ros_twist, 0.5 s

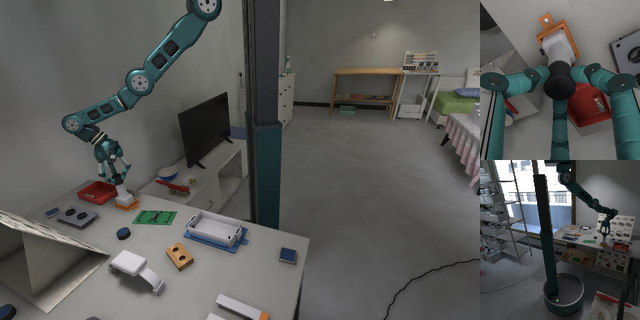R 504 90 144, 2 -1 -100, 100 -2 2, 29, tips 0 -22 152, 19 11 152, -21 12 151. Base. Camera 130 938 601, -13 -87 -47, -98 18 -6

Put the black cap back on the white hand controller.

twist: {linear: {x: 0.004, y: -0.001, z: 0.000}, angular: {x: 0.00, y: 0.01, z: -2.16}}
gripper: {position: 0.014}
thumb: {thumb_x: 0.000, thumb_y: 0.000, thumb_z: 0.000}
index: {index_x: 0.000, index_y: 0.000, index_z: 0.000}
middle: {middle_x: 0.000, middle_y: 0.000, middle_z: 0.000}
cmd_vel: {linear: {x: 0.000, y: 0.000}, angular: {z: 0.000}}
